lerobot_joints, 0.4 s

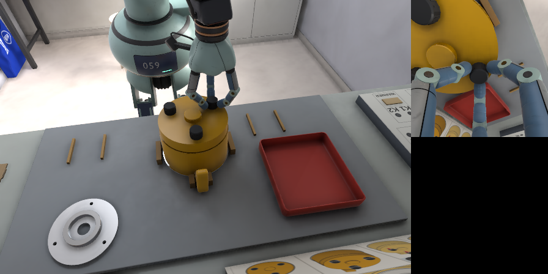R joints -16 22 107 -3 42 -96, 441 131 144, 1 0 -100, -41 91 0, 25, tips 0 -21 146, 19 9 146, -17 10 145. Torso joints 273. Base. Camera 881 52 518, -66 9 -74, 16 99 -2
{"j1.pos": -16.2, "j2.pos": 22.4, "j3.pos": 107.1, "j4.pos": -3.4, "j5.pos": 42.4, "j6.pos": -95.5, "grip.pos": 18, "thumb_x.pos": 0.0, "thumb_y.pos": -21.0, "thumb_z.pos": 146.2, "index_x.pos": 18.9, "index_y.pos": 9.1, "index_z.pos": 146.2, "middle_x.pos": -16.7, "middle_y.pos": 10.2, "middle_z.pos": 145.2, "t1.pos": 272.8, "forward.pos": 0.0, "left.pos": 0.0, "turn_left.pos": 0.0}

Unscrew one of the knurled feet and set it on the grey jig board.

{"j1.pos": -16.3, "j2.pos": 22.2, "j3.pos": 107.2, "j4.pos": -3.5, "j5.pos": 42.4, "j6.pos": -41.0, "grip.pos": 17, "thumb_x.pos": 0.0, "thumb_y.pos": -20.5, "thumb_z.pos": 146.0, "index_x.pos": 18.8, "index_y.pos": 9.2, "index_z.pos": 146.1, "middle_x.pos": -16.5, "middle_y.pos": 9.9, "middle_z.pos": 145.1, "t1.pos": 272.8, "forward.pos": -0.1, "left.pos": 0.1, "turn_left.pos": 0.0}
